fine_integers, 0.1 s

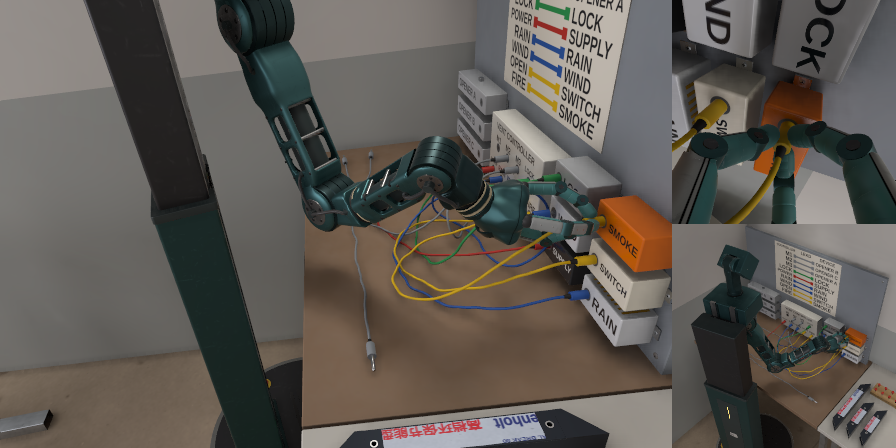R 442 -402 199, 87 -47 -17, 2 -31 95, 9, tips 0 -13 152, 11 6 151, -11 6 151. Base. Camera -55 -872 605, 21 83 -52, 94 -31 -11
44219,-40156,19874,16953,7253,9636,885,0,-1302,15169,1086,627,15146,-1092,630,15102,0,0,0

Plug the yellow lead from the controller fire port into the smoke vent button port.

44456,-40323,19768,16932,7267,9637,923,0,717,14047,-1439,-758,13432,1237,-708,13480,12,0,3
